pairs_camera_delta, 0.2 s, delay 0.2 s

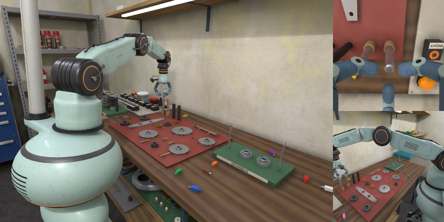R -20 -100 1340, 0 95 30, -14 -30 94, 30, tips 0 -24 133, 20 12 132, -20 11 133. Base. Camera 1246, 1 -95 -30

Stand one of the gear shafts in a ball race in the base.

position x=+0 y=+4 z=+1 rotation rx=+0.2 ry=+0.0 rz=+0.0 grip=+1 thumb thumb_x=+0 thumb_y=+0 thumb_z=+0 index index_x=+0 index_y=+0 index_z=+0 middle middle_x=+0 middle_y=+0 middle_z=+0 | base forward=+0 left=+0 turn_left=+0.0
